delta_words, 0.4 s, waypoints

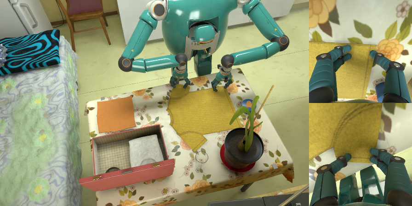R 91 1273 957, 0 100 -1, -97 0 26, 44, tips 0 -31 145, 12 30 146, -12 30 146. L 342 1273 932, 0 100 -2, 98 0 18, 43, tips 0 31 145, 12 -30 146, -12 -30 146. Base. Camera 1290, -4 84 55, 100 5 0

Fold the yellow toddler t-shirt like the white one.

R down 3 tipaway 0 close 9t500504500i500495500m500495500 L down 3 near 1 tipaway 0 close 10t500496500i500505500m500505500 B500500500
